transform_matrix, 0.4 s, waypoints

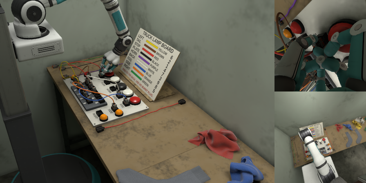R 447 146 48, -57 16 -81, 1 -98 -20, 15, tips 0 -22 152, 25 -10 108, -5 -6 133, -8 16 144, 20 6 93. Base. Camera -132 -1307 894, 42 73 -54, 87 -49 1
matrix: 0.823 0.006 -0.567 0.447 0.119 -0.980 0.162 0.146 -0.555 -0.201 -0.807 0.048; gripper: 0.015; thumb: 0.000 -0.022 0.152; index: 0.025 -0.010 0.108; middle: -0.005 -0.006 0.133; ring: -0.008 0.016 0.144; little: 0.020 0.006 0.093
base: 0.000 0.000 0.000

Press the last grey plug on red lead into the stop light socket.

matrix: 0.825 0.004 -0.565 0.445 0.116 -0.980 0.163 0.146 -0.553 -0.200 -0.809 0.049; gripper: 0.013; thumb: 0.000 -0.032 0.150; middle: -0.004 -0.006 0.134; ring: -0.013 0.022 0.143; little: 0.019 0.007 0.094
